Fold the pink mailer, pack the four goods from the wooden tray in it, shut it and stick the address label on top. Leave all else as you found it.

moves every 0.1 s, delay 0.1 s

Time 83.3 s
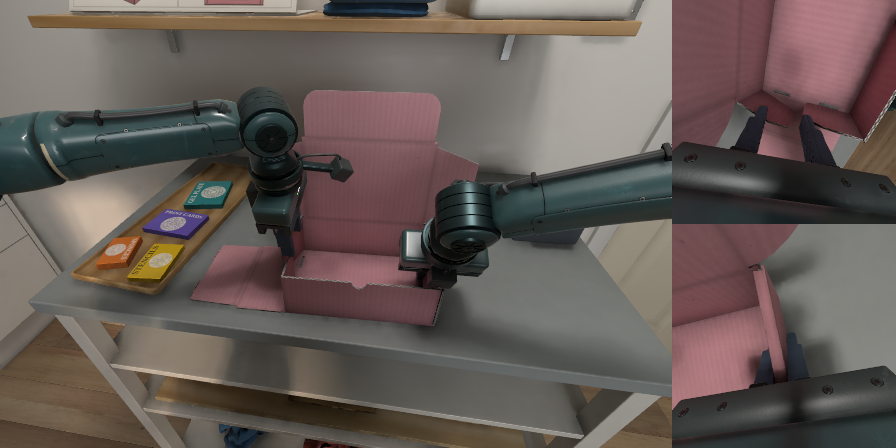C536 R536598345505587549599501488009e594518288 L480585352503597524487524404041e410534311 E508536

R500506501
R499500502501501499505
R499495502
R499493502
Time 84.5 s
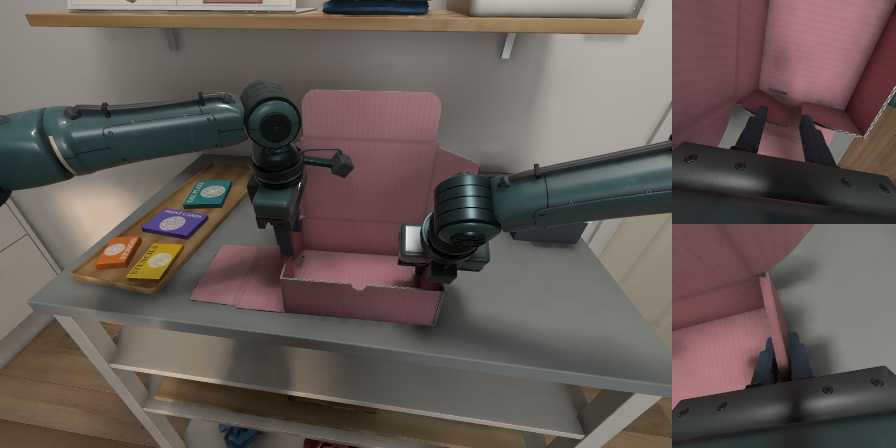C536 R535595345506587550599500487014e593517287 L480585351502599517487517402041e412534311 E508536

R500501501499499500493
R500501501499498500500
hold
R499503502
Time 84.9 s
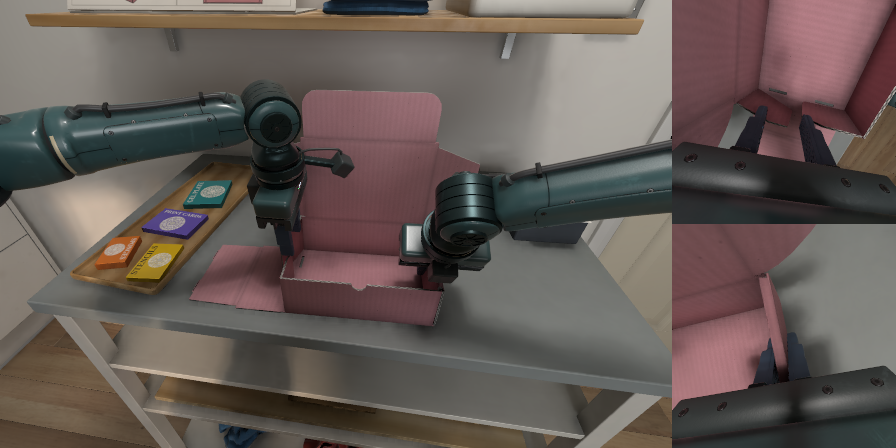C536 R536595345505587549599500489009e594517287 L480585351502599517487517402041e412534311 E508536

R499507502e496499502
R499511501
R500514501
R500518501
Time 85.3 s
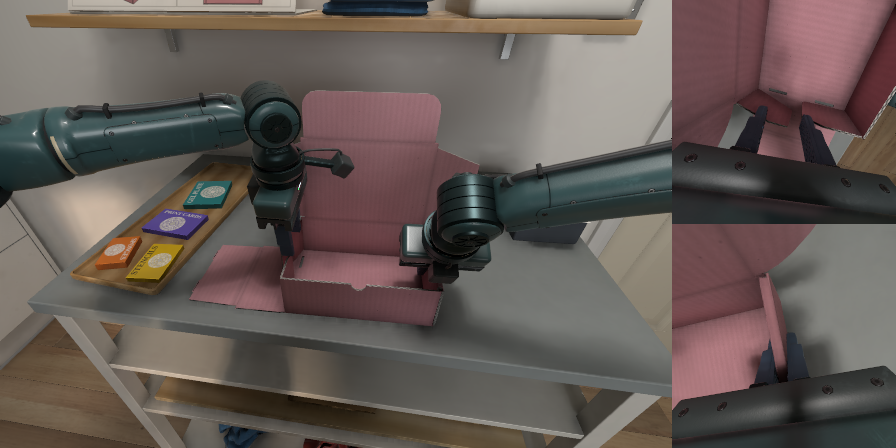C536 R536595345505587550599501489009e594516287 L480585351502598517487517402041e412534311 E508536

R501521501
R501522500
R501523500
R502525500
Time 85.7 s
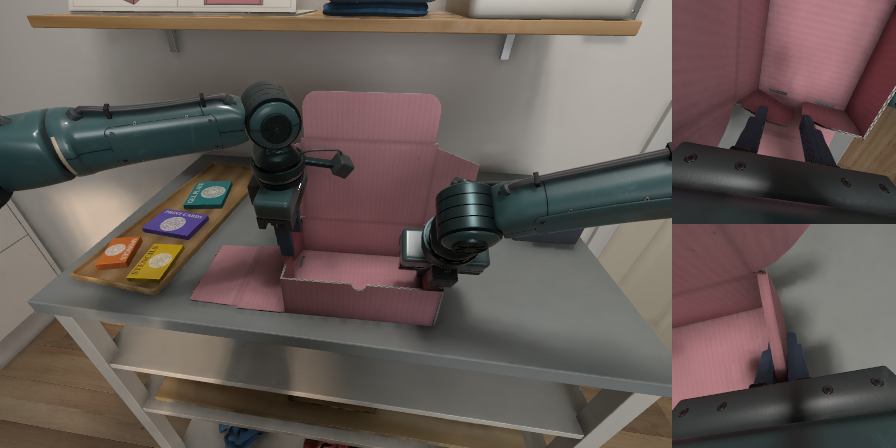C536 R536597345505586551599501489009e594518288 L480585351502598517488517402041e412534311 E508536

R502525500
R502523500
hold
hold
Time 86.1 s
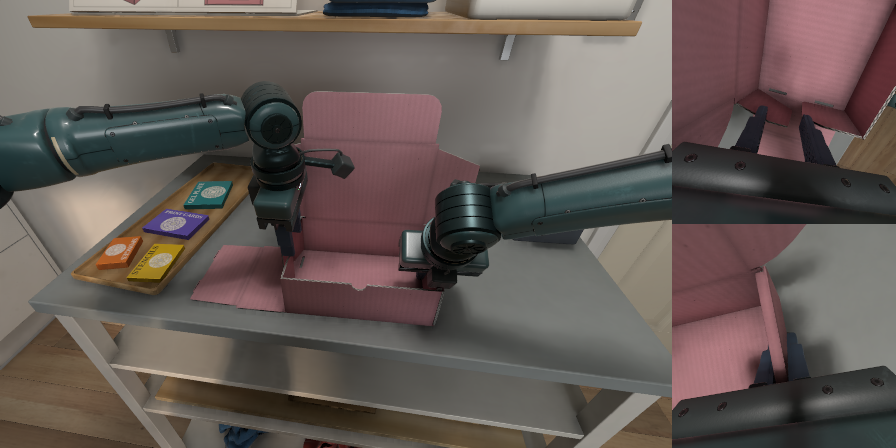C536 R536598345505587550599501489009e594518288 L480585352502598517488517402041e412534311 E508536

R502519501 L497496488496499501500
R501516501 L493479478496496501460e491485493
R502512501 L487477482497486499500
R501509501 L481485493497475498500
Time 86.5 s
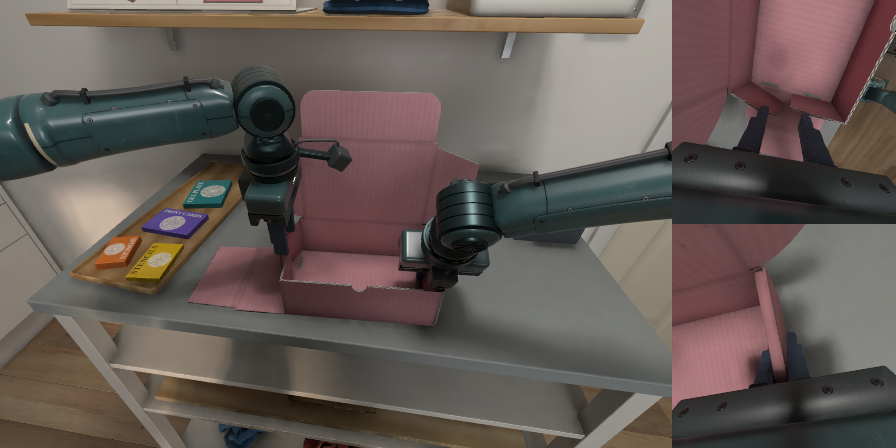C536 R536598345504587549599501490009e594518287 L479581346501599515490515402038e410531309 E508536

L476495500497468498500
L473500503497464498500
L472503504496463498500
L473504505496463498500e486500491
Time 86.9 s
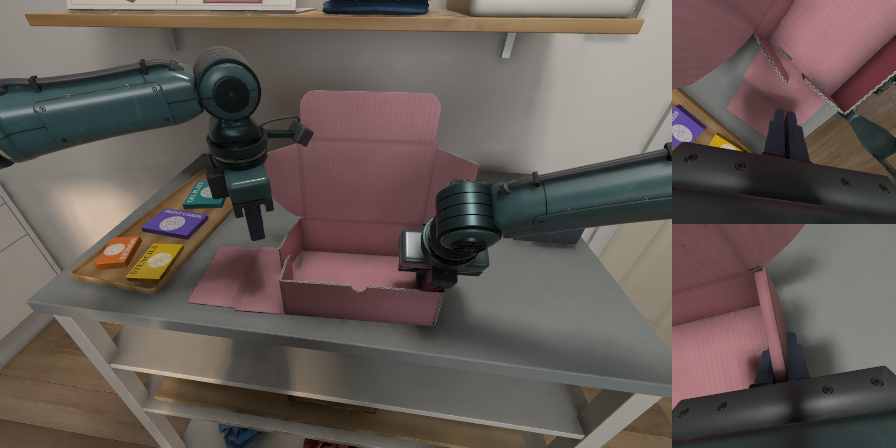C536 R535598345504587549599501490009e594518287 L467577344499600510541510409000e403530305 E508536

L473504505497463498500e486499490
L473503504497463498500
L472503504497463498500
L472504505497464498500
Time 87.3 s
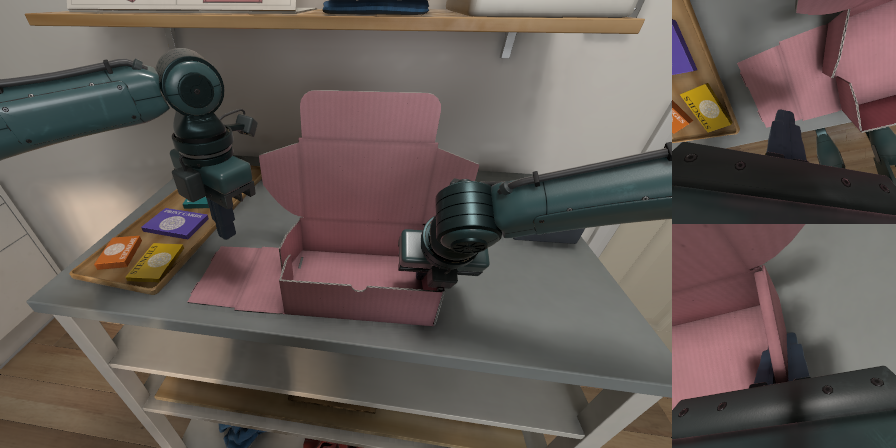C536 R535598345504587549599501490009e594518287 L455578346498600504584503446000e397530301 E508536

L473511506497469498500
L474520508498475499500
L473533511499485499500e489511492
L475542513500494499500e491514494
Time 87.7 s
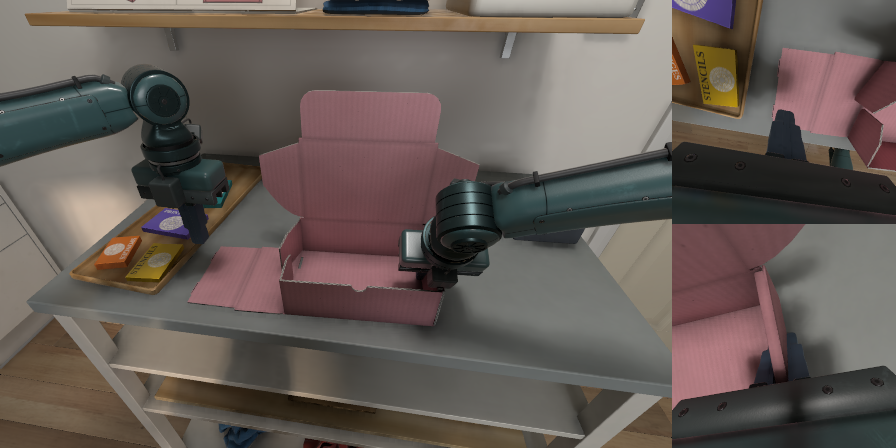C536 R535598345504587549599501490009e594518287 L443584348500600500599500486000e391534297 E508536

L481541510500498500500e494513496
L489535506
L496525503
L499516502
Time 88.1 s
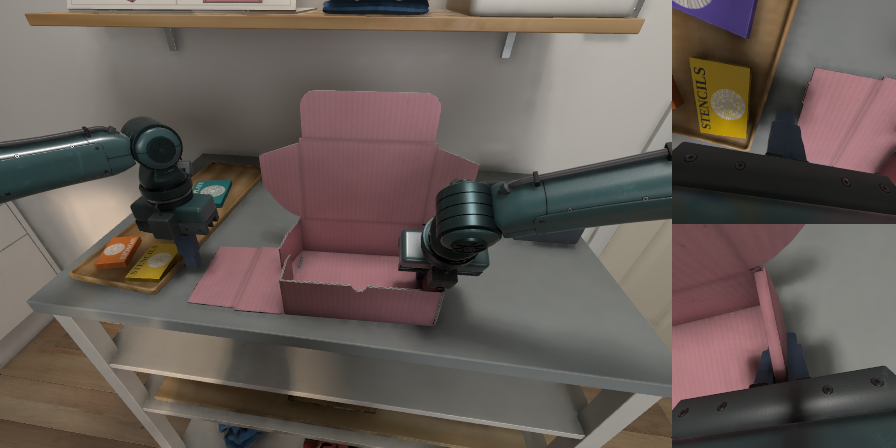C536 R535598345504587549599501490009e594518287 L436600352501600499599499489000e388539295 E508536

L500508501
hold
hold
L505493500501500500500
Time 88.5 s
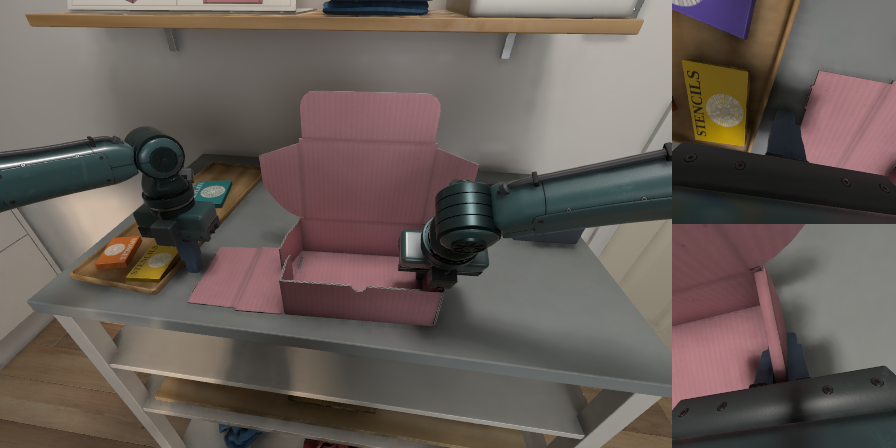C536 R535598345504587549599501490009e594518288 L436602352500600500599500489000e388540295 E508536

L512482500504500499500
L528477501511500498500
L541481503518499498500
L550486504521499498500
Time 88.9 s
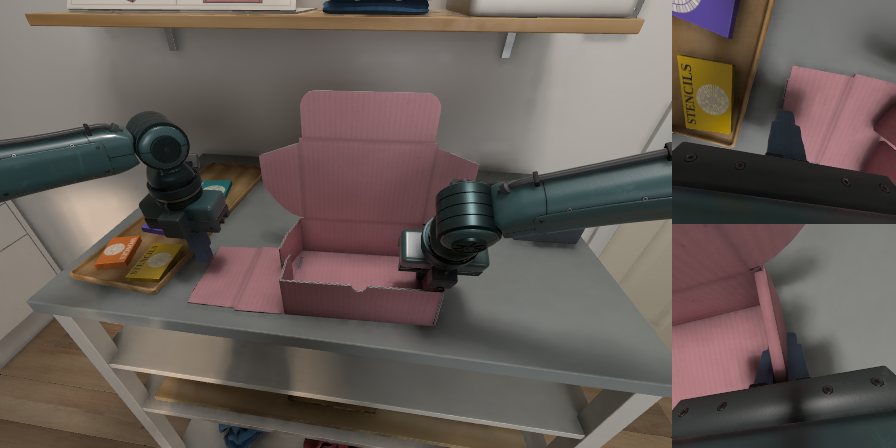C536 R535598345504587549599501490009e594518287 L444595352502599512599499489000e388539295 E508536

L554489504522500498500e515492513
L554494504519500498500
L553498503516500498500
L542501499509500498500
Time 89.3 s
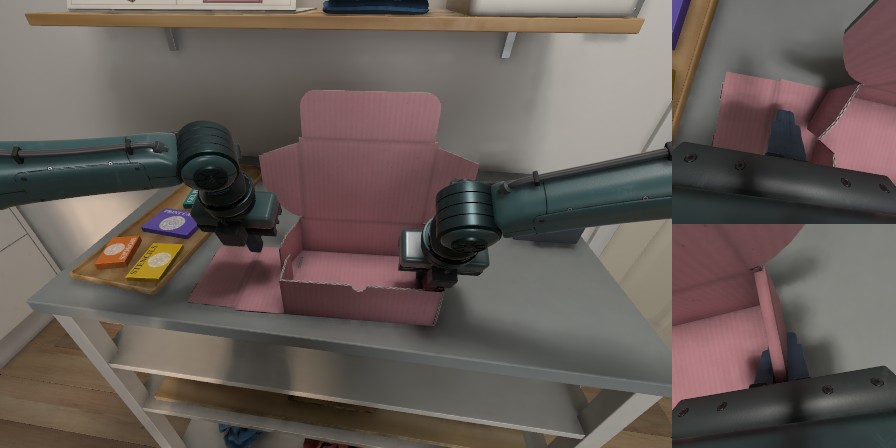C536 R535598345504587549599501490009e594518287 L468590353504591542599500490000e395536301 E508536

L529501494503500499500
L523501494
L523501496e518496510
L523501502
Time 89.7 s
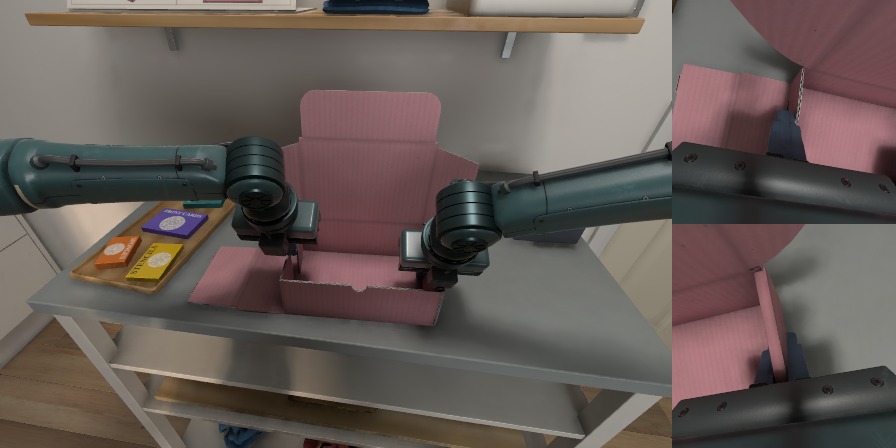C536 R535598345504587549599501490009e594518287 L481590351505588547599500490000e405536308 E508536

L522501506
L519501510
L516501512
L512501512
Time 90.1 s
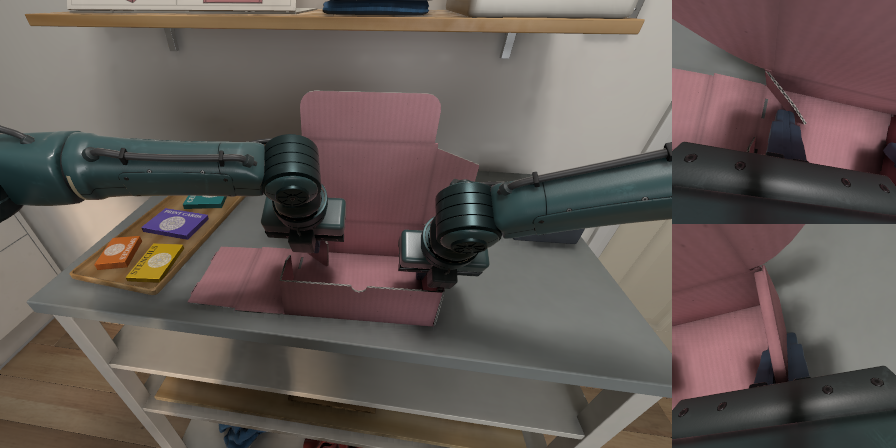C536 R535598345504587549599501490009e594518287 L490590354505589546599500490000e414535312 E508536

L507500509
L496498498
L486495488
L478492487
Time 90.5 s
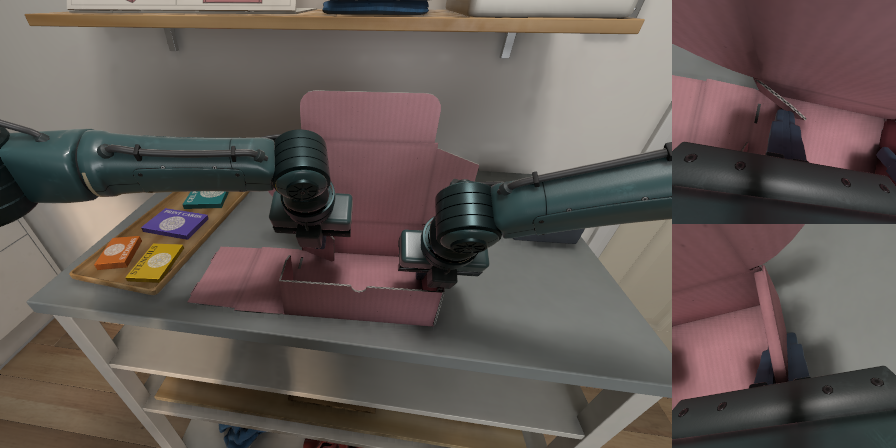C536 R535598345504587549599501490009e594518287 L490590355505589546599499489000e416535313 E508536

L472489490498500500500e473491486
L462484492490500501500
L454481494482500502500
L448489495479500503500
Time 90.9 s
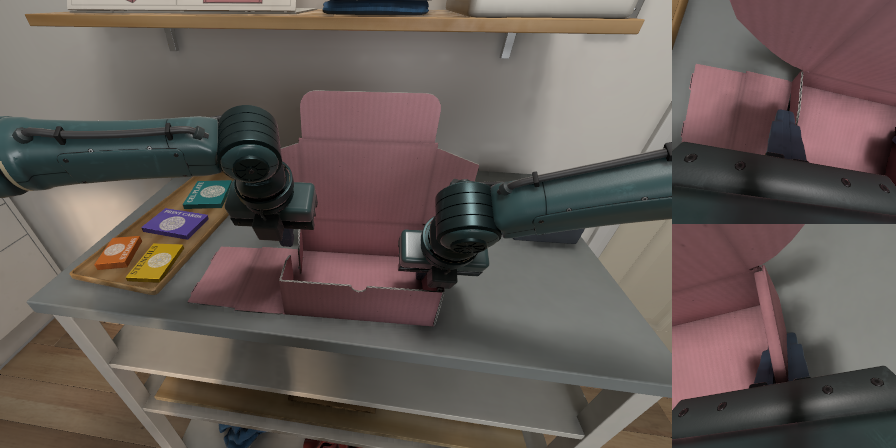C536 R535598345504587549599501490009e594518287 L476583350505592538599499490000e405532307 E508536

L444500496479500503500
L443508498480500502500
L445514500482500502500
L452525502488500501500e484509487
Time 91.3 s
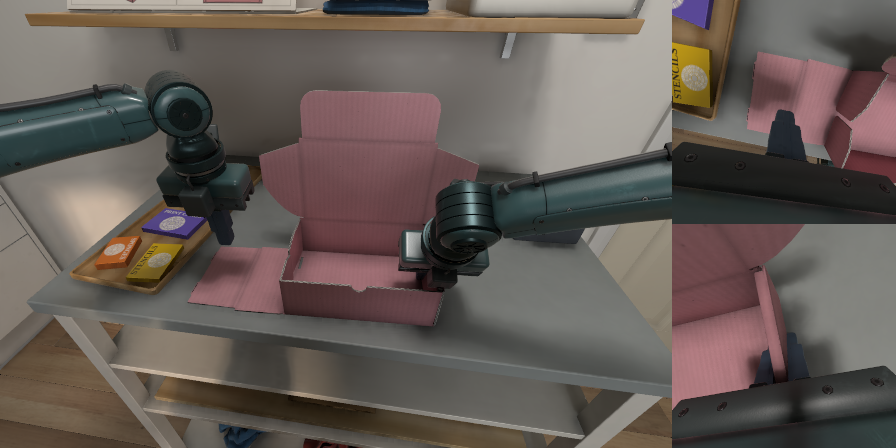C536 R535598345504587549599501490009e594518287 L452583348502600509599499490000e393534299 E508536

L460534505493500501500
L473535505
L486532504
L494525502
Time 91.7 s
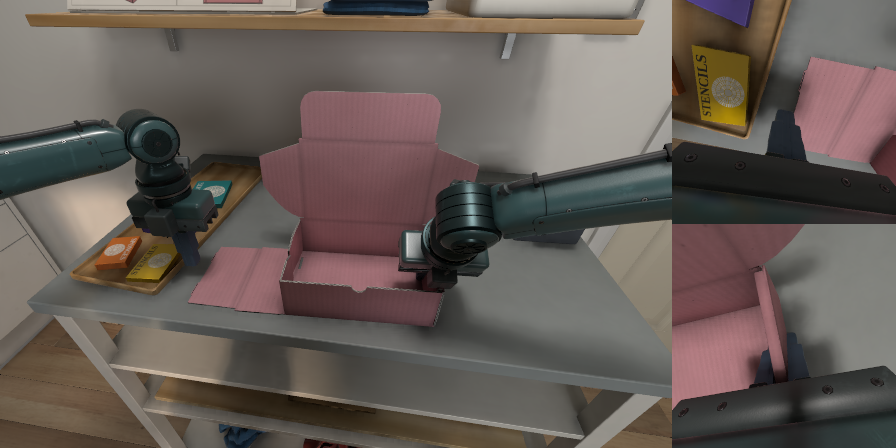C536 R535598345504587549599501490009e594518287 L437596349501600499599499490000e387539294 E508536

L499517501
L501508501
L501505501
hold
hold
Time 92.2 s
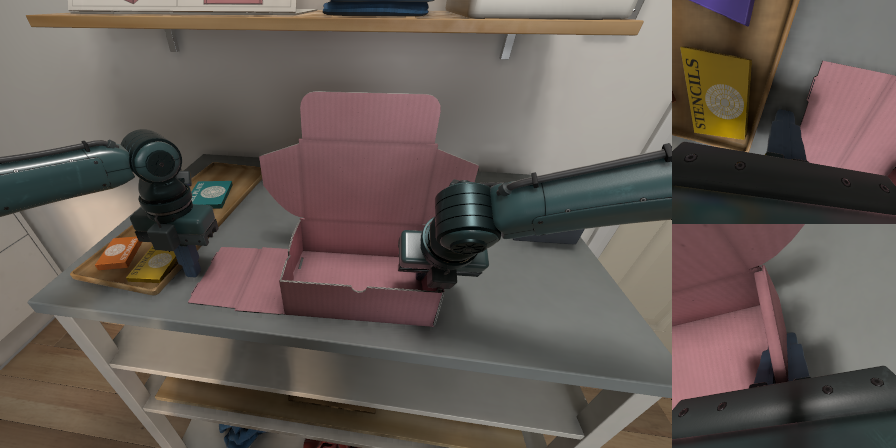C536 R535598345505587549599501490009e594518288 L435602350500600500599500490000e387542294 E508536

L504504501
L508504501
L512503501
L513502500
R501509502501501499500 L509501500
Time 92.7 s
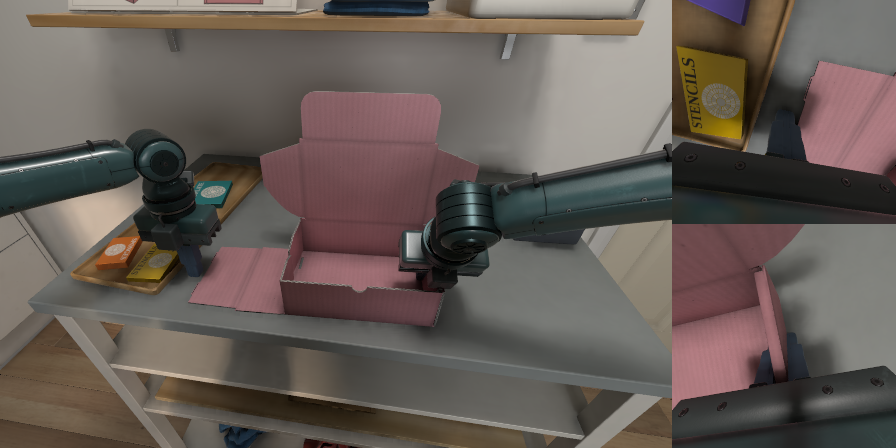C536 R536598345505587549599501490009e594518288 L437602350500600500599500490000e388542295 E508536

L506498500
L504493501
L505487501500501498500
L507483500499501491500
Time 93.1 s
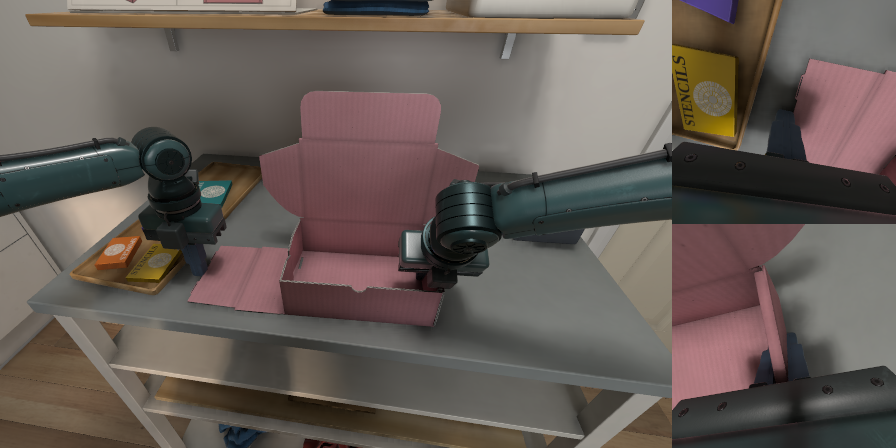C536 R536598345505587549599501490009e594518287 L439601349500600500599500490000e388541295 E508536

L510481500498500484500
L515481499497500478500e490500489
L520482499497501475500e491502490
L524488498497501476500e493505492
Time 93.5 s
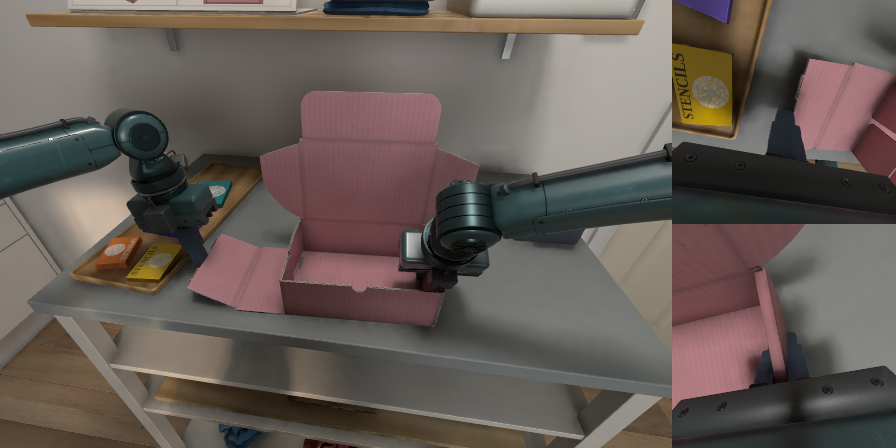C536 R536598345505587549599501490009e594518287 L442593349520598498598480490000e385541292 E508536

L527496497497500478500
L524506498498500484500
L519516499499500490500
L515522499499500495500
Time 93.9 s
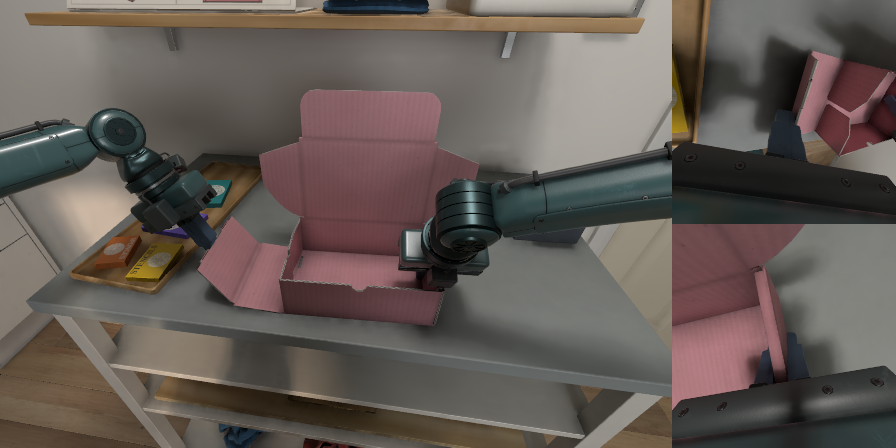C536 R535598345505587549599500490009e594518287 L451591348548588495587452491000e383543290 E508536

L514521499
L517513497499501499500
L520502497498501498514
L521495496498501497500
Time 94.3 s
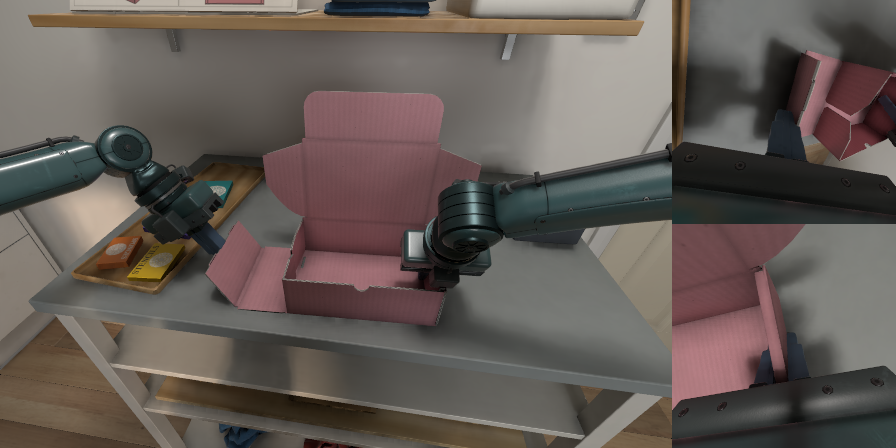C536 R536598345505587549599500489009e594518288 L454593349552585496585448491000e383545290 E508536

L516489498499501497527
L511483499
L512484499500500498523
L513487499500500497500
